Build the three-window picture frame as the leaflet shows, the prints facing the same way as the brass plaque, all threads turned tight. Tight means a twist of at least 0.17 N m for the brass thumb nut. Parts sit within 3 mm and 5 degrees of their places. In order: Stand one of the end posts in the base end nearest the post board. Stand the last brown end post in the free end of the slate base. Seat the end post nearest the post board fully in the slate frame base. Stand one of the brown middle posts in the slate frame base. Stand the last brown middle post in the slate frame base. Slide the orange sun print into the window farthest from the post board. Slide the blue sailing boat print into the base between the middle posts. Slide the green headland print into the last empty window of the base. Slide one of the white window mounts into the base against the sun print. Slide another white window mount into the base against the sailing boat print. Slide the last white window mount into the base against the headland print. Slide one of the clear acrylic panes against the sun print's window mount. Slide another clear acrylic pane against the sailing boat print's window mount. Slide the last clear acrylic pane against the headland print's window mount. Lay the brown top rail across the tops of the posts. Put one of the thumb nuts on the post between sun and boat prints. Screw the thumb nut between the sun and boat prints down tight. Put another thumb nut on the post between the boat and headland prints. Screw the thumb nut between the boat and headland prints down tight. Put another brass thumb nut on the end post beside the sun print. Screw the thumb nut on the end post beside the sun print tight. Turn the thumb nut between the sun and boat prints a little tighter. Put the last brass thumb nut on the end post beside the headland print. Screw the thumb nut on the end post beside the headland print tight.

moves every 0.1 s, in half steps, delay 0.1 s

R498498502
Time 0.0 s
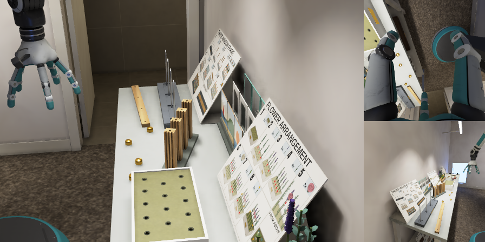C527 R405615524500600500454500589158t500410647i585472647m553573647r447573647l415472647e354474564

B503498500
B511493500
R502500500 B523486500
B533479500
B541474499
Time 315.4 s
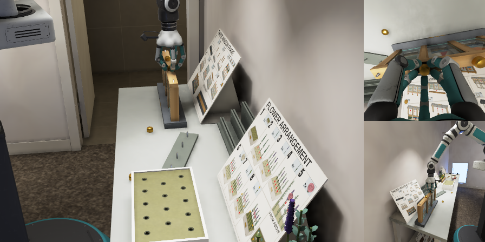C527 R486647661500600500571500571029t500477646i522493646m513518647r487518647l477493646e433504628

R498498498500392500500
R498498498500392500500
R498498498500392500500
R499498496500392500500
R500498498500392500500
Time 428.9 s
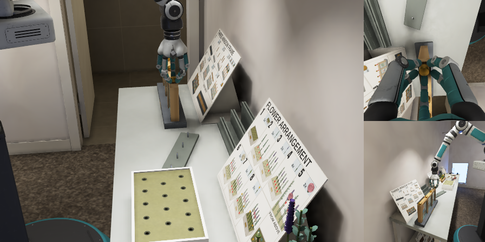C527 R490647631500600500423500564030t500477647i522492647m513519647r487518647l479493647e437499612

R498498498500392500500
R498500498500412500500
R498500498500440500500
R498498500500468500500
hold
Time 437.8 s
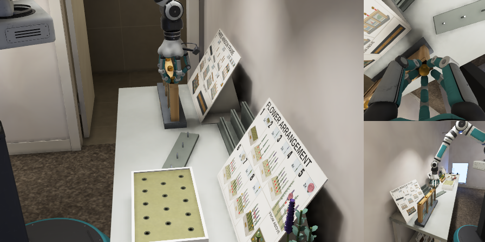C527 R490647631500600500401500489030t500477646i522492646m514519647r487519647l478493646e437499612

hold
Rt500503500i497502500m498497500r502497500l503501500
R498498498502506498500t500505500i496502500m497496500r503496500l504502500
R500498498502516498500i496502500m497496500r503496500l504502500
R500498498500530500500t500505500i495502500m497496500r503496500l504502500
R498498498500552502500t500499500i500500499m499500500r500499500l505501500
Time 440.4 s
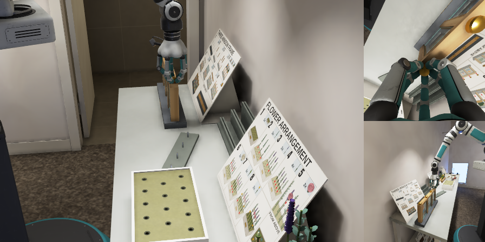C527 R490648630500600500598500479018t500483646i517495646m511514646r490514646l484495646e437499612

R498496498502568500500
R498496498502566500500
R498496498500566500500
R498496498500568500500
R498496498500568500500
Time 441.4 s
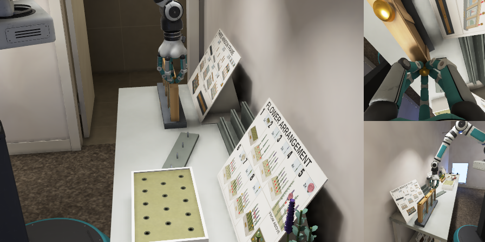C527 R490648630500600500519500402018t500483646i517495646m511514646r490514646l484495646e437499612

hold
hold
hold
hold
R498494498
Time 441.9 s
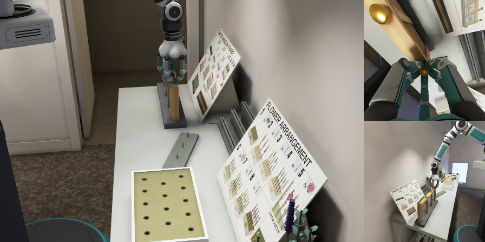C527 R490648630500600500519500402018t500483646i517494646m510514646r490514646l484495646e437499612

R498492498
hold
hold
R498492498500528500500
R498494498500556500500
R498494498500566500500
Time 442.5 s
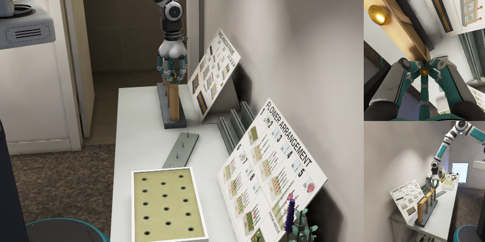C527 R490648630500600500499500400018t500483646i517494646m511514646r490514646l484495646e437499612

R498492498500564500500
R498492498500550500500
R498494498500534500500
R498494498500518500500
hold
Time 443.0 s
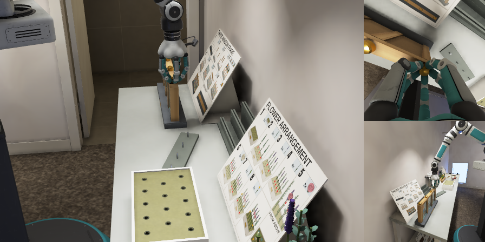C527 R490648630500600500461500408018t500482646i517494646m511513646r490514646l484495646e437499612

hold
R498492498500528498500
R498492498500556500500
R498494498500566500500
R498494498500564500500
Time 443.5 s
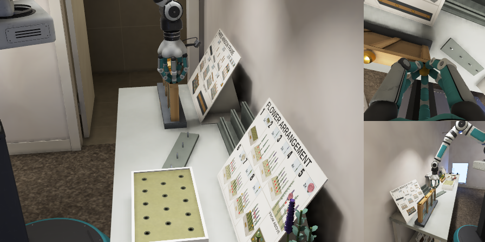C527 R490648630500600500438500422018t500482646i517494646m511513646r491515646l483495646e437499612

R498492498500552500500t500515491r508481488l520505487
R498492498500534500500i481508489m486487489
R499494496500518500500i482509489m484487489l520502488
hold
R498492498i483510489m484489489r507480488l521500487
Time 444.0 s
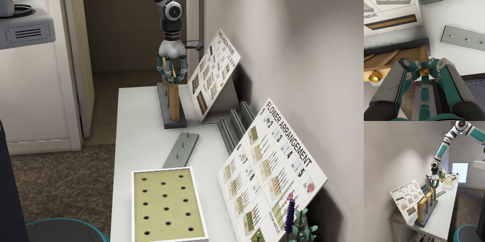C527 R490648630500600500415500447018t500482646i515492646m512512646r491515646l483497646e437499612

hold
R498498498i484511489m483489489l522499487
hold
hold
Ri484512489m483489489r507479488l522499487
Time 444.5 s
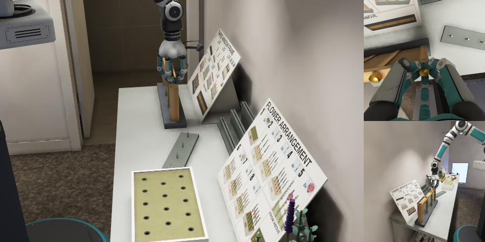C527 R490648630500600500415500447018t500483646i516492646m512512646r491515646l483497646e437500612

Rt500513493i486510491m486490491r506482490l519499489
R498496498500500500500t500505497i494504496m494496496r503492496l508500496
R498492498500496500500t500499500i500499500m501500500r501500500l500501500
R498492498502486500500i501500500r500501500l499500500
R498494498502474500500m500501500
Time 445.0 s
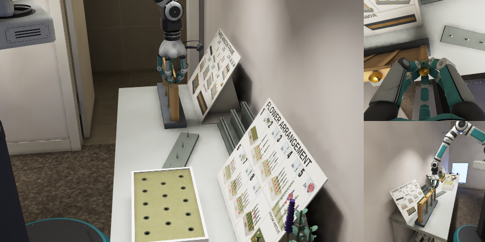C527 R490647630500600500418500442022t500480647i517491647m514513647r490516647l481497647e437499612

R498496498500454498500t500500499i500500499r499500499
R498496498500432498500t500498499i501500499m501502499r499501499l499499499
R498498498500414500500t500497499i503499499r498502499l498499499
R498498498500400500500t500498500r499502500
R500498498500394500500m501502500
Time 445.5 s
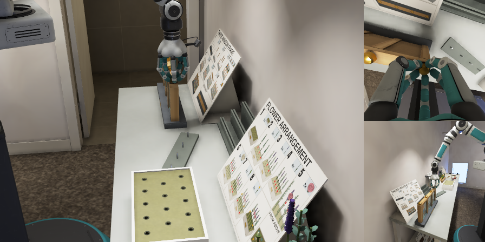C527 R490647630500600500461500408026t500478646i519491646m514515646r489518646l479495646e437499612

R498498498500392500500i501501501m500502501r499501501l499499501
R498498498500392500500i501501501m500502501r498500501l500498501
R498498500500392498500m499502501
R500498500500392498500i501501500r499500500l500499500
R498498498500392500500
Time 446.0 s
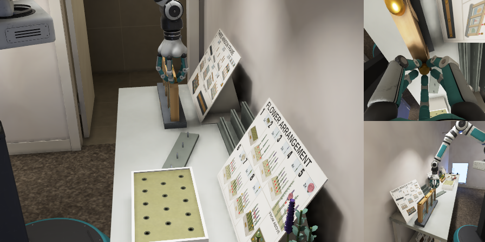C527 R490647630500600500557500418029t500477646i521492646m514518647r487518647l478493647e437499612

R498498498500392500500
R498498498500392500500
R498498498500392500500
R500498498500392500500
R498500498500392500500
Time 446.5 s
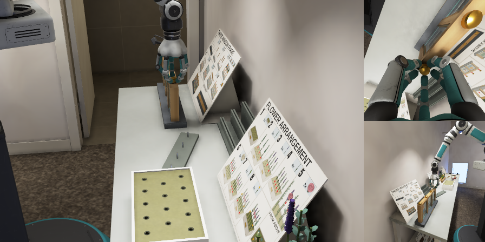C527 R490647630500600500600500503029t500477646i522493646m514518647r487519647l478493646e437499612

R498500500500392498500
R498498500500392498500
R498496498500392500500
R498498498498394500500
R500498498500414500500
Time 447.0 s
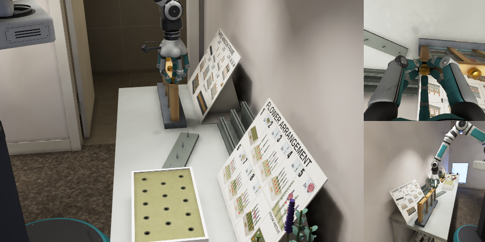C527 R490647630500600500552500586029t500477646i522493646m514518647r487519647l478493646e437499612

R498498500500456500500
R498498498500488500500
hold
hold
hold
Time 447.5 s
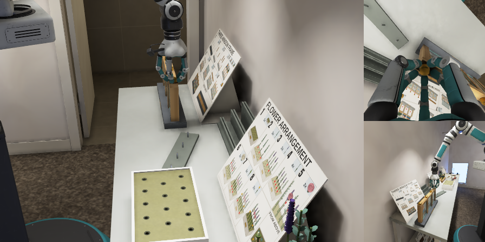C527 R490647630500600500524500597029t500477646i522493646m514518647r487519647l478493646e437499612

hold
R498500500
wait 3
R500500498500502498500t500502500i498501500m498497500r502497500l503501500
R500500498500506500500t500504500i496502500m497496500r503496500l505501500
R498498498500516500500m496495500r503495500
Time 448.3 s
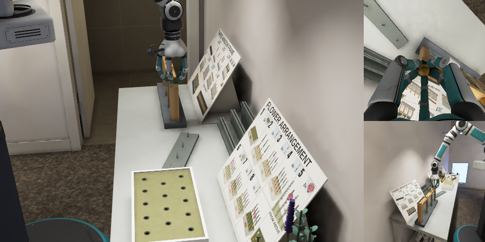C527 R490647630500600500526500597027t500478646i521493646m513517647r488517647l479494647e437499612

R498498498500530500500t500504501i496501500m496495500r503495500l505501500
R498498498500552500500t500499500i495501500m499499499r500499499l505502500
R498498498500570500500t500503498i495502497m495495496r504495496l505502497
R498500498500574500500t500509495i489505493m490489491r508488492l513503492
R498500498500568500500t500514493i482507488m486482487r512482488l520504487
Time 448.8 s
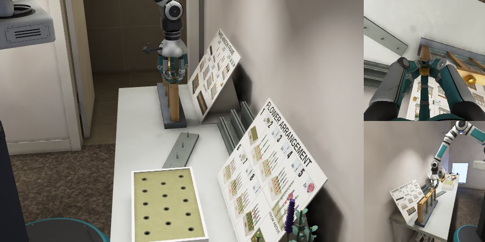C527 R490647630500600500569500573020t500482646i517492646m512514647r491515646l482497647e437499612

R498498498500562500500t500514493i481509488m485483487r511481488l521503487
R498496498502556500500i482511488r508480488l521501488
R498496498502536500500i483513488m482486487r506480488l520499488
R498496498i484514489r505479488l521496489
Rt500513492m481488488r504478488l521495489
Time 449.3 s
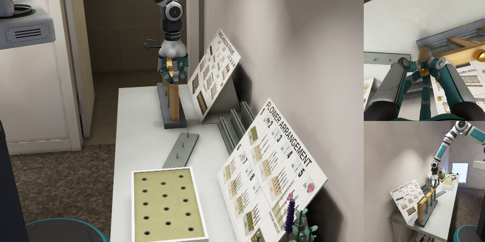C527 R490648630500600500591500541018t500482646i515490646m514510646r495516646l483500646e437500612

Ri485515489m480489488l522494489
R498496498500506500500
R496496497500528500500i485517488r503477488l522494488
R496496497500554500500
R496496497500566500500m480489488r503477488l522493488
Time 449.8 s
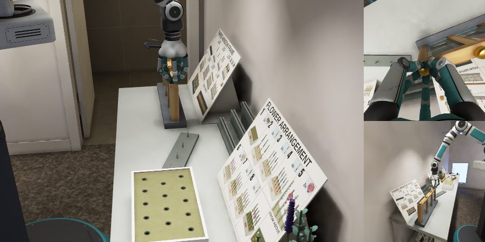C527 R490648631500600500596500529018t500482646i516492646m513510646r493515646l483499646e437499612

R496496497500564500500
R498496498500542500500m479490487r503477487l523492488
R498494498500518500500
Ri485516488m477491487r504477487l522493488
hold
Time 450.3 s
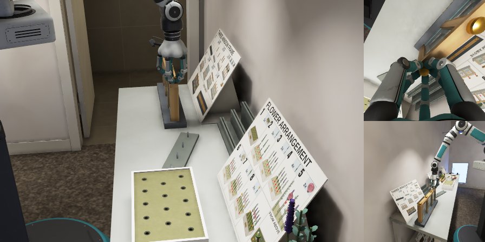C527 R490648630500600500600500494019t500482646i516492646m514510646r492515646l483497646e437499612

Rt500510495i487509492m485491491r507484491l517498492
Rt500504499i496504498m494498498r501494498l506498498
R498496498500500500500t500499500i501500500m500501500r499500500l500500499
R498496498m500501500r499500500l500499500
Rt500499499i501501499r499500499l500499499
Rm499501499l500499499
Rt500497499i502500499m501502499r498501499l498499499
Rt500493500i507499500m503509499r494506499l492496500
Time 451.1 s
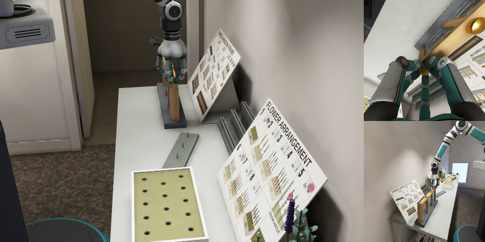C527 R490647630500600500600500494024t500479645i518491646m516512646r491517646l480496646e437499612

Ri508500501m502510500r493506500
Rt500496501i506500501m500508501r495504501l495496501
R498494498t500498501i504500501m500504501r497502501l497498501
R498484498t500495500i505499500m502505500r497504500l496497500
R496466497t500492500i508498500m504507500r495506500l493497500
